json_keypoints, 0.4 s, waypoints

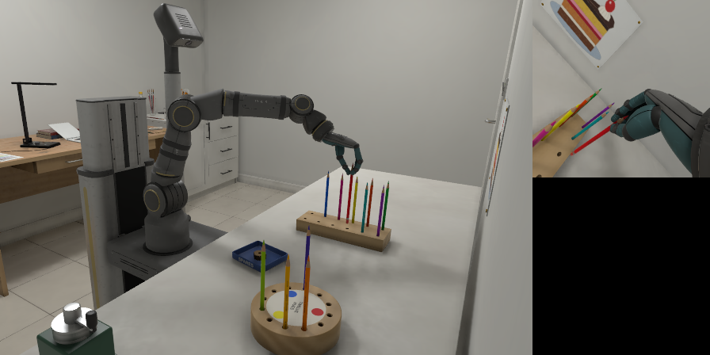R 542 224 991, 25 2 -97, 96 10 25, 0, tips 13 33 104, 20 46 105, 5 45 104. Base. Camera 891 -728 1252, -52 80 -28, 83 55 3
{"arm": {"points": [512.2, 221.4, 1106.8, 532.7, 223.3, 988.1, 552.1, 225.4, 993.2], "thumb": [12.7, 33.0, 104.0], "index": [19.8, 46.1, 105.0], "middle": [4.8, 45.4, 104.5]}, "base": [0.0, 0.0, 0.000]}

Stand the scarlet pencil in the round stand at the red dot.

{"arm": {"points": [531.2, 75.9, 1113.4, 583.4, 67.0, 1005.3, 600.3, 63.7, 1015.6], "thumb": [12.9, 36.7, 103.0], "index": [19.2, 43.9, 104.2], "middle": [4.7, 43.7, 104.2]}, "base": [-0.1, 0.0, 0.000]}
